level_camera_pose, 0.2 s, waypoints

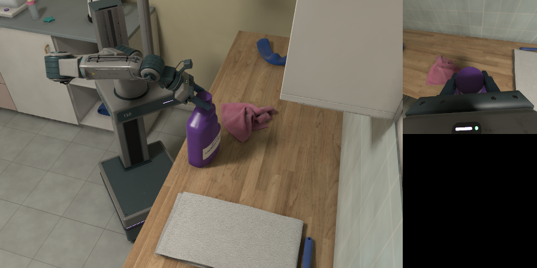R 13 823 1031, 78 62 2, 3 0 -100, 56. Camera 1092, -1 69 72, 100 1 0
R503706508578562502503500400056

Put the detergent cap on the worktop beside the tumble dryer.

R503708508574563525532500405046
